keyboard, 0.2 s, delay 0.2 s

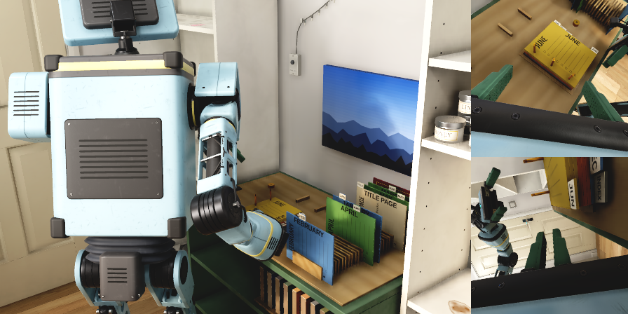R -10 745 1454, -42 15 90, 12 99 -12, 12. L -33 639 1678, 63 70 -34, -48 -1 -88, 110. Base. Camera 817, -1 34 94, 100 4 0

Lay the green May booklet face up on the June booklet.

R> d10 r45 s29 i3 q6 l7
